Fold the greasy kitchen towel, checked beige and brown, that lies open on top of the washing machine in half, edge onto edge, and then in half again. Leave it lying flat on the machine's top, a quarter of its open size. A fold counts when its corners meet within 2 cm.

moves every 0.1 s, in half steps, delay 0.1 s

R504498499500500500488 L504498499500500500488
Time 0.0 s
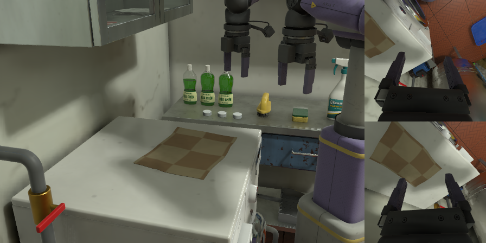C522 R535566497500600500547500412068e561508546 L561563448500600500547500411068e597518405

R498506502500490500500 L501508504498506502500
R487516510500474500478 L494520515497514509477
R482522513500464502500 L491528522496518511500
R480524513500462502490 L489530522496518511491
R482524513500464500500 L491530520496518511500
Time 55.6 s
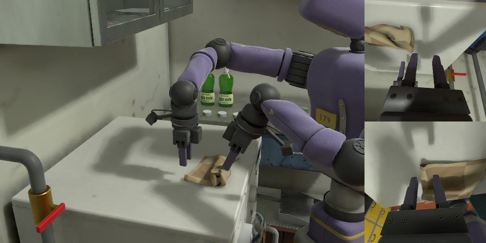C522 R500618464502600507539493592026e525555509 L524607442462591515462500408026e576580393

R510536496508510497500
R506532497
R504528499
R504522499
R504514499
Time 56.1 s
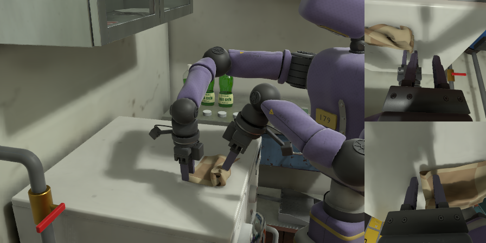C522 R501627464504599510543489590026e524560506 L524607442462591515462500408026e576580393

hold
R502500500
R502498500500500500488
hold
hold
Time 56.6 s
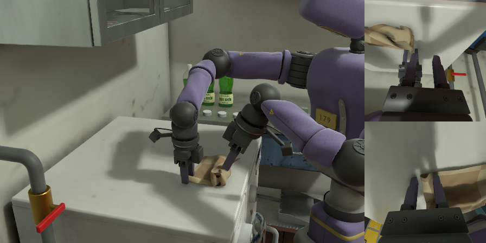C522 R501628464504599510543489590014e524560506 L524607442462591515462500408026e576580393

hold
R504498499500500502493
R504498501500500502493
hold
hold
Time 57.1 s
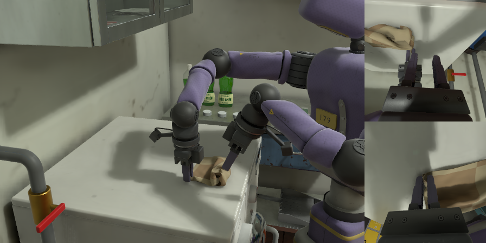C522 R501628464504599510543490590007e524560506 L524607442462591515462500408026e576580393

hold
hold
hold
hold
hold
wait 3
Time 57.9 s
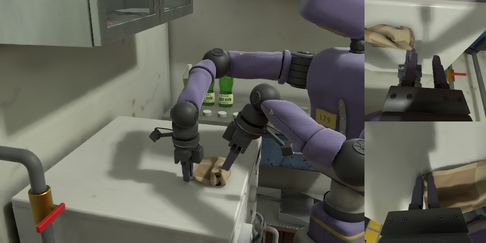C522 R501628464504599510543489590007e524560506 L524607442462591515462500408026e576580393

hold
hold
hold
hold
hold
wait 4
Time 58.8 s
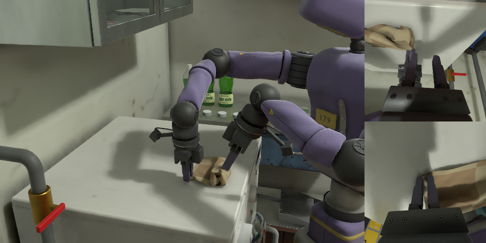C522 R501628464504599510543489590007e524560506 L524607442462591515462500408026e576580393

hold
hold
hold
hold
hold
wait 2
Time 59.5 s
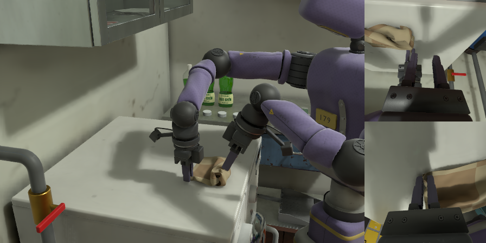C522 R501628464504599510543489590007e524560506 L524607442462591515462500408026e576580393

hold
hold
hold
hold
hold
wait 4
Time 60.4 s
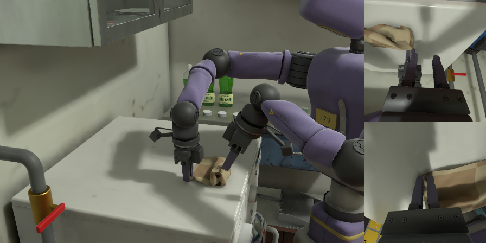C522 R501628464504599510543489590007e524560506 L524607442462591515462500408026e576580393

hold
hold
hold
hold
hold
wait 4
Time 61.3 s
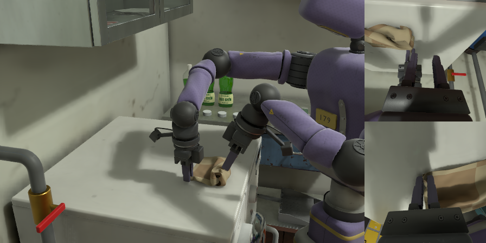C522 R501628464504599510543489590007e524560506 L524607442462591515462500408026e576580393

hold
hold
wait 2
R500496498
R486480498499492508500
R469464497499482518500e501480496
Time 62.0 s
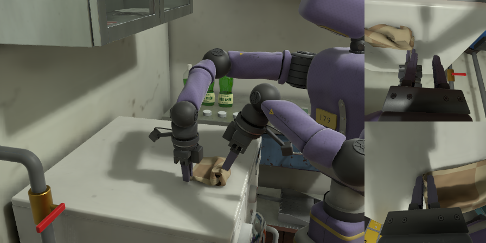C522 R499626463501600510541491591007e524560506 L524607442462591515462500408026e576580393

R453464496498478525500e503480493
R440472494498476527500e500492486
R430480491499474529500e499500482
R423484490499474531500
R421490491501476528500
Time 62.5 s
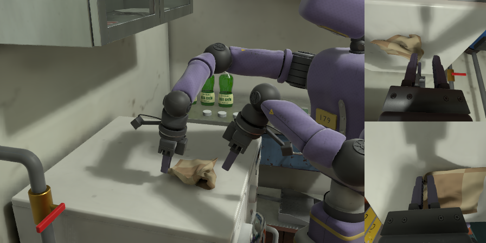C522 R484620462478597506522499597007e524556504 L524607442462591515462500408026e576580393

R423496490503478528500
R429502489502482526500
R441504489502484522500
R469502495
R494500499501498506500
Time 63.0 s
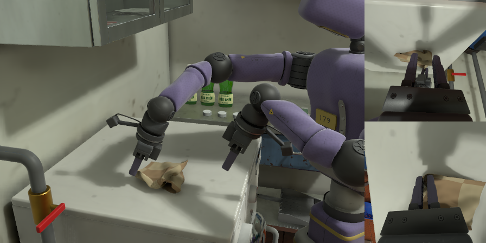C522 R464620459457590502505500600007e524562497 L524607442462591515462500408026e576580393

R504498499
hold
hold
hold
R515478504499504504500 L503498495
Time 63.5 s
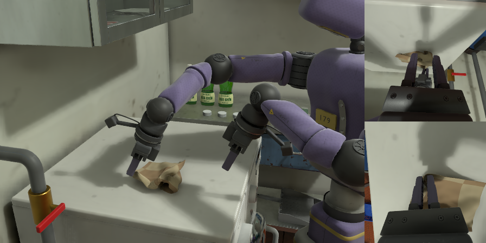C522 R464620459456590502505500600007e524562497 L524607442462591515462500408026e576580393

R523456504499508508500 L502498489500502500500
R527442506501510508500e506460513 L504498485
R531438505501510508500e505458507 L503500483500502500500
R537436506502512510500 L503500481500504500500
R544432507502512510500 L501498482500504500500
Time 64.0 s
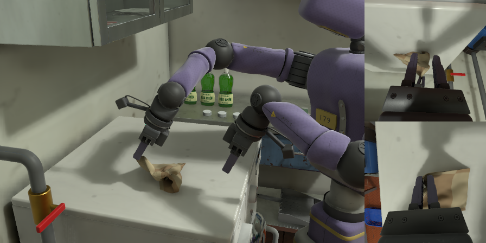C522 R471606461449586507514500599007e525550503 L524607439463591516460500409026e578580391

R550428506502512510500 L503498479500506500500
R556428505502512510500 L502500477500506502500
R562430506503512508500 L504502475500506502500
R566432507503510508500 L504502477503508504500
R568432507503510508500e521456505 L504502477503510504500
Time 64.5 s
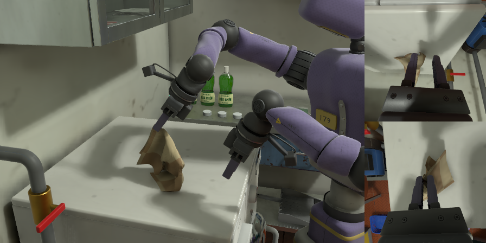C522 R484589462443581513523500597007e529541508 L524607433463591519455500411026e580580388

R570434507503510506500e524456500 L505502479501510504500
R572436506503510506500 L505502481501510504500
R570442507503510506500 L505502483503510504500
R564448508503508504500 L504502487503510506500
R556456507500506502500 L504500489503508506500
